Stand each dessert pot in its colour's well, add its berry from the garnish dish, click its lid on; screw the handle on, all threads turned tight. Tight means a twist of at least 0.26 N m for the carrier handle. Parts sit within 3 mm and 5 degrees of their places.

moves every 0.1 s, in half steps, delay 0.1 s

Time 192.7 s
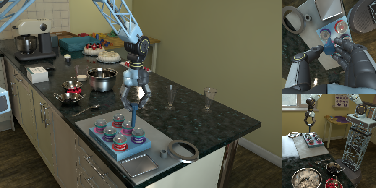C524 R495635526500600500403500477035t500471676i530523678m500529679r470523678e437486465

R423534539499466502500t500504499m500493498
R441554530500470500500
R469560517
R488550504501494503500
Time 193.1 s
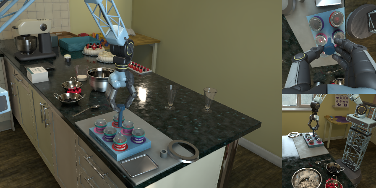C524 R482644533500600500409500458035t500471676i530523678m500529679r470523678e439488470

R499526497
R500508500
hold
hold
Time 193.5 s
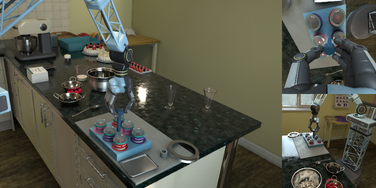C524 R482648533499600501409499458035t500471676i530523678m500529679r470523678e441490470

R504504501
R507508505
R505510504
R503510503
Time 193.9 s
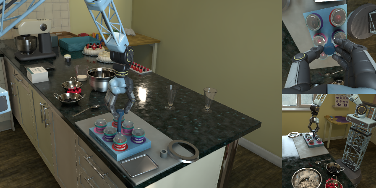C524 R483649533499600501409499458035t500471676i530523678m500529679r470523678e442491471

R500514500
R500516500
R498512499
hold
